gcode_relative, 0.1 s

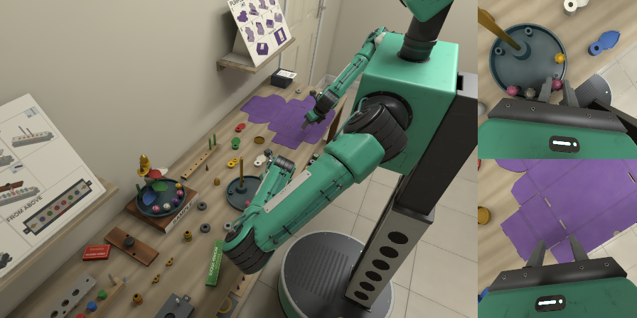R 383 -355 81, 38 -18 -91, -43 -90 0, 50. L 368 120 79, 29 -31 -91, -74 -67 -1, 23. Base. Camera 72 889 975, 37 -64 -67, -87 -50 0

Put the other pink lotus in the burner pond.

T2 G91 G1 X3.8 Y-3.7 Z-3.0 A0.0 B0.0 C0.0 S21.0
